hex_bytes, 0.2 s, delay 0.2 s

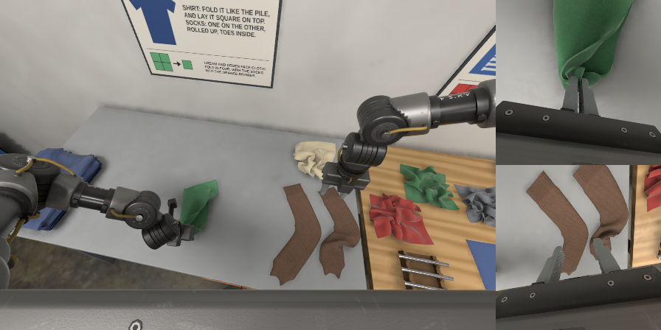R 265 578 308, 0 100 -1, 98 0 -20, 50. L -224 758 246, 4 95 31, 99 0 -13, 5. Base. Head 0 54. Camera 1617, 0 81 58, 100 0 0

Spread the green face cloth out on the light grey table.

8007F68068007FF7F18C18758A18257DA803872FFF800800875800800
